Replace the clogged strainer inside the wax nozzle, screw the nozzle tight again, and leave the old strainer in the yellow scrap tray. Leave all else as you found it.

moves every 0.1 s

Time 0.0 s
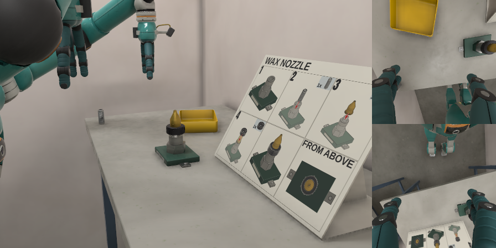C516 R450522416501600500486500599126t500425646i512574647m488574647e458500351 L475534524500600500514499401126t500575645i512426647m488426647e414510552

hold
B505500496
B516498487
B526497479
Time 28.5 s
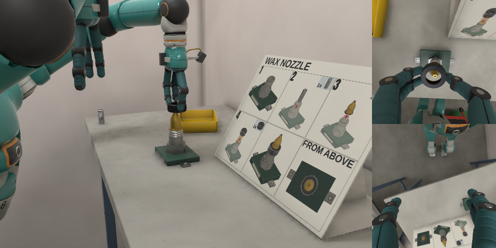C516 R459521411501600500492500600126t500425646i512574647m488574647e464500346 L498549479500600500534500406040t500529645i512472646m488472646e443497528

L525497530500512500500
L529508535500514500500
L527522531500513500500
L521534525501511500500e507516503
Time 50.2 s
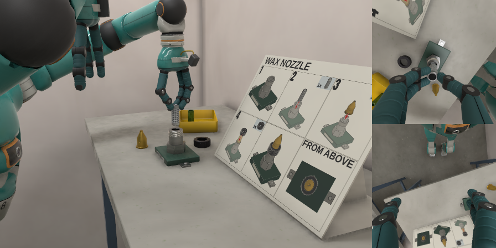C516 R459521411501600500492500600126t500425646i512574647m488574647e464500346 L496550476500600500428500431010t500514645i512486646m488486646e448508531

L499513500
L499514500
L499517500
L499519500
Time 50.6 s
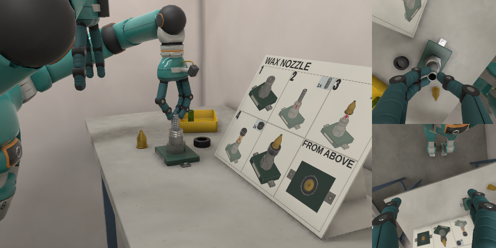C516 R459522411501600500492500600126t500425646i512574647m488574647e464500346 L496557476500600500428500431010t500514645i512486646m488486646e448511532

L500517500
L500512500
L500506500
L500502500
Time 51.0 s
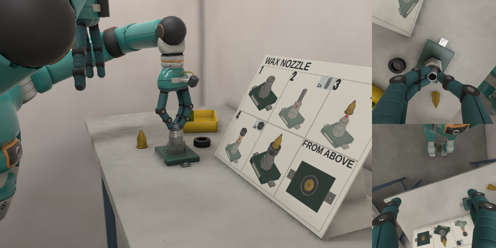C516 R459522411501600500492500600126t500425646i512574647m488574647e464500346 L496562476500600500428500431010t500514645i512486646m488486646e448513533

hold
hold
L500500500500498501500t500494498i500507498m500505499
L500500500500496500500t500499500i500501500m500501500
L500500500500496500500t500501500i500498500m500499500
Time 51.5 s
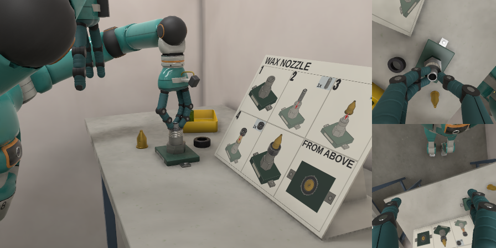C516 R459522411501600500492500600126t500425646i512574647m488574647e464500346 L496562476500600500430500429012t500514645i512486647m488485647e449513533

L500500500500497500500t500502500i500497500m500497500
L500499500500498500500t500504499i500496499m500496499
L500496500500498500500t500509500i500492500m500491500
L500489500t500517500i500484500m500484500
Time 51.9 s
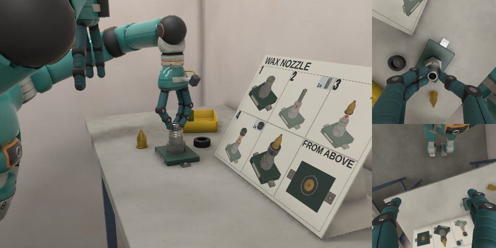C516 R459522412501600500492500600126t500425646i512574647m488574647e464500346 L496561476500600500433500426020t500519645i512481646m488481646e448513533

L498484501500498500500t500517500i500484500m500484500
L492485506500494500500i500488500
L485488514500487500500t500506500m500494500e485490514
L475494523500479500500
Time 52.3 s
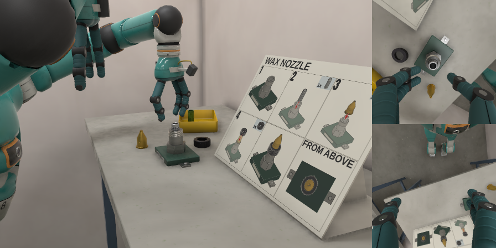C516 R459521411501600500492500600126t500425646i512574647m488574647e464500346 L492555479500600500441500419052t500535645i512466647m488466646e445509535

L467499529500473500500
L463505532500470500500
L464508531500470501500
L470514526500475501500
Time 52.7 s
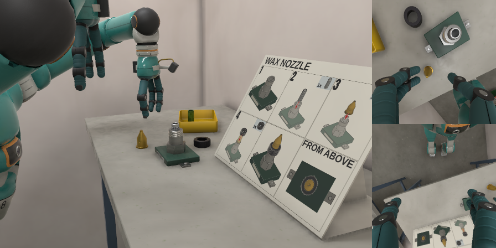C516 R459522412501600500492500600126t500425646i512574647m488574647e464500346 L477557492500600500481500402053t500536645i512465647m488465646e430509549

L478518518500482501500
L488520510500490501500
L496520504
L499513501
